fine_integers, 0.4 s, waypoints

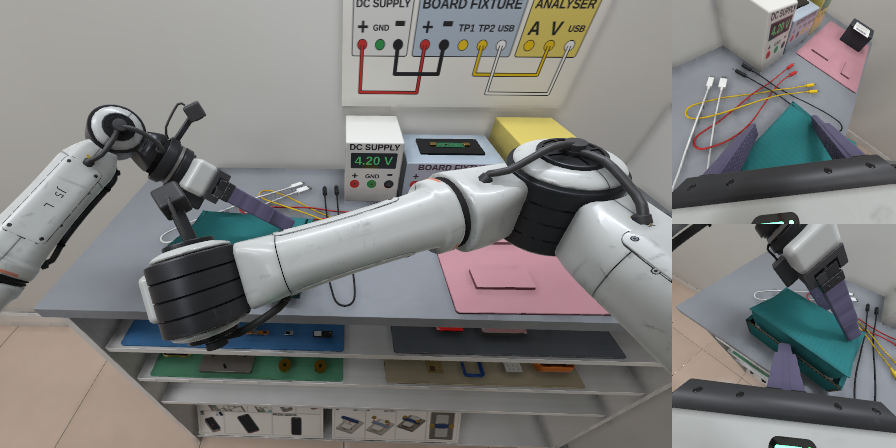R 463 148 916, 66 25 -71, 35 -94 -1, 0. L 587 83 920, 13 -70 -71, -77 -52 37, 100. Base. Camera 154 -6 1278, 75 -5 -66, -7 -100 0
46321,14759,91565,-27368,-4918,-11262,0,58725,8335,91977,22223,-9919,5676,10048,0,0,0

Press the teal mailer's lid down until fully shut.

46899,14626,92350,-27388,-4867,-11348,0,58596,8340,91916,22243,-9882,5615,10002,1,0,1
